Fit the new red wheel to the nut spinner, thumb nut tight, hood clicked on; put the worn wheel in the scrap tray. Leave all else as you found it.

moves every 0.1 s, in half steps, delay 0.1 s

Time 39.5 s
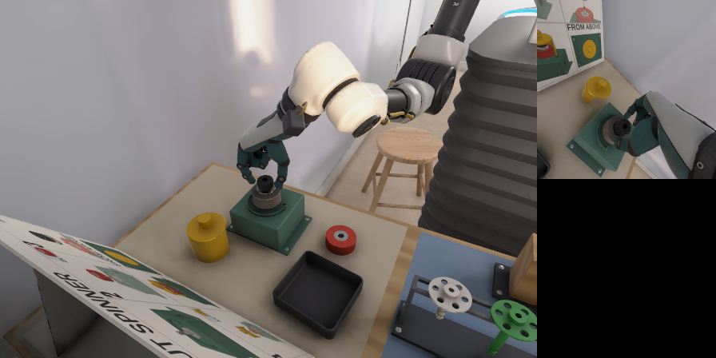C537 R490592367501600499410501543023t516520625i516573625m506543574r490540566l478539560e572568406

R504494500502612500500
R504494502504596498500
R504492502502566498500
R504492502502534500500
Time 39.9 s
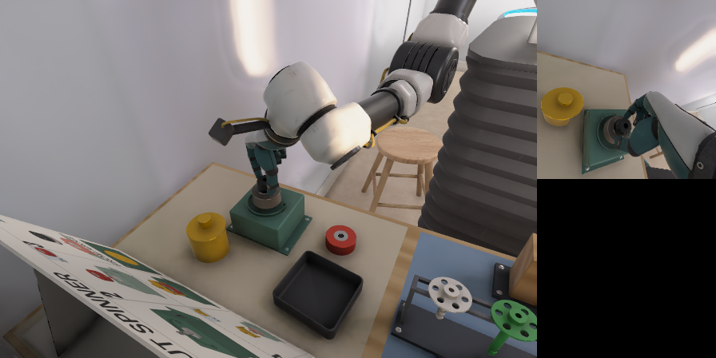C537 R490592367500600499464501593023t516520625i516573625m506543574r490540566l479539559e563554392

hold
hold
hold
R502498500500496500500t499506500i499497501
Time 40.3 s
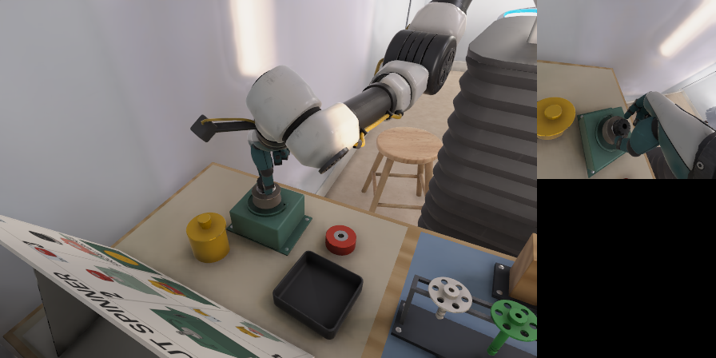C537 R491591368500600500478500598023t516520625i516573625m506543574r490540566l479539559e561550390

hold
R504498500500496500500i500496500
R504496500500496500500t500505500i500493500
R504496500500496500500t500505500i500493500
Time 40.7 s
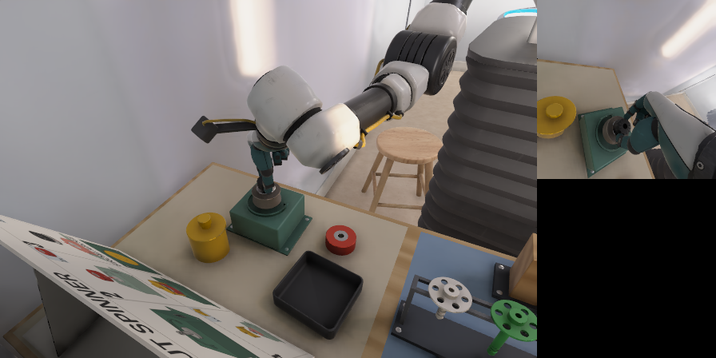C537 R490592367500600500476500597017t515525625i515570626m506543574r490540566l479539559e561550390

R502496502500494500500t500500499
R502498502500492500500t501505498i501495498
R502498500500486500500t501512496i502489496m500500497r500500498l500500498
R502496500498466500500t502520494i503483494r500500497
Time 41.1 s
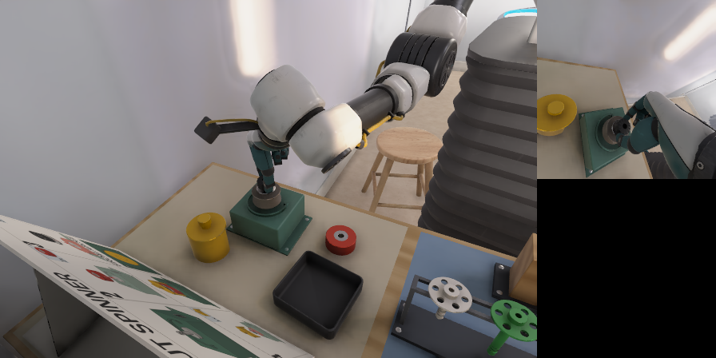C537 R491592368500600500472500596014t515525624i515566626m506543574r490540566l479539559e562551391

R502496500498442500500t501520495m500500497l501500497
R502496500500414502500i502483495m500500497r500500497
R502496500500396502500t501518495m500500497r500500497l501501497
R502496500500388502500m500500497r500500497
